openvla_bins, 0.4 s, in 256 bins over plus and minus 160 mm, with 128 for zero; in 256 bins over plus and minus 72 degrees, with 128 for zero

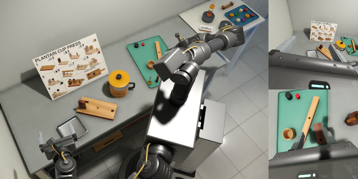R 252 -266 1743, -38 6 92, 80 -47 36, 60. L -322 168 1019, -40 -55 73, 91 -28 29, 110. Base. Camera 1435, 5 -53 -85

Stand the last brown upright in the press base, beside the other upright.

134 130 146 130 128 127 140 128 128 128 128 128 128 255 128 128 128
